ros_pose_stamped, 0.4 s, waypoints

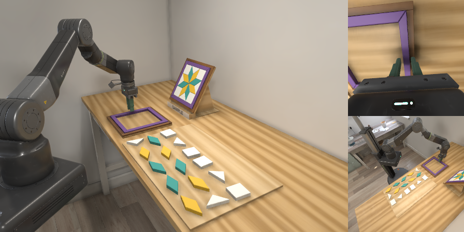R 749 76 43, 0 0 -100, 60 80 0, 27. Base. Camera -387 -709 584, 83 39 -40, 41 -91 -4
pose: {position: {x: 0.7487, y: 0.0759, z: 0.0434}, orientation: {x: 0.314, y: 0.949, z: -0.001, w: 0.001}}
gripper: {position: 0.0274}
base: {forward: 0.0000, left: 0.0000, turn_left: 0.000}

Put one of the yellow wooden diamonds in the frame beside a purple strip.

pose: {position: {x: 0.6753, y: -0.0099, z: 0.0869}, orientation: {x: 0.202, y: 0.979, z: -0.001, w: 0.002}}
gripper: {position: 0.0544}
base: {forward: -0.0001, left: 0.0000, turn_left: 0.000}
